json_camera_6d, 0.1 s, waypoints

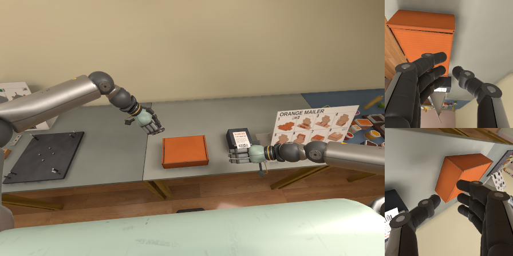R 200 132 681, -75 18 64, -65 1 -76, 26, tips 0 -22 145, 23 20 146, 0 21 147, -23 21 146. L -169 -1 703, 44 48 76, -10 -81 57, 10, tips 0 15 145, 23 -13 147, 0 -13 147, -23 -13 146. Base. Head -5 54. Camera 764, 0 -58 -81
{"right": {"position": [0.200, 0.132, 0.681], "rotation": [0.140, 0.984, -0.106, -0.647, 0.010, -0.762], "gripper": 0.026, "thumb": [0.000, -0.022, 0.145], "index": [0.023, 0.020, 0.146], "middle": [0.000, 0.021, 0.147], "ring": [-0.023, 0.021, 0.146]}, "left": {"position": [-0.169, -0.001, 0.703], "rotation": [-0.892, 0.326, 0.313, -0.095, -0.813, 0.575], "gripper": 0.010, "thumb": [0.000, 0.015, 0.145], "index": [0.023, -0.013, 0.147], "middle": [0.000, -0.013, 0.147], "ring": [-0.023, -0.013, 0.146]}, "base": [0.000, 0.000, 0.000], "head": [-0.080, 0.948]}

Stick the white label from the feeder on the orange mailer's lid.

{"right": {"position": [0.240, 0.137, 0.695], "rotation": [-0.449, 0.865, -0.224, -0.497, -0.450, -0.742], "gripper": 0.025, "thumb": [0.000, -0.022, 0.145], "index": [0.023, 0.021, 0.147], "middle": [0.000, 0.021, 0.147], "ring": [-0.023, 0.021, 0.146]}, "left": {"position": [-0.169, -0.001, 0.703], "rotation": [-0.888, 0.333, 0.317, -0.098, -0.810, 0.578], "gripper": 0.010, "thumb": [0.000, 0.015, 0.145], "index": [0.023, -0.013, 0.147], "middle": [0.000, -0.013, 0.146], "ring": [-0.023, -0.013, 0.147]}, "base": [0.000, 0.000, 0.000], "head": [-0.089, 0.945]}
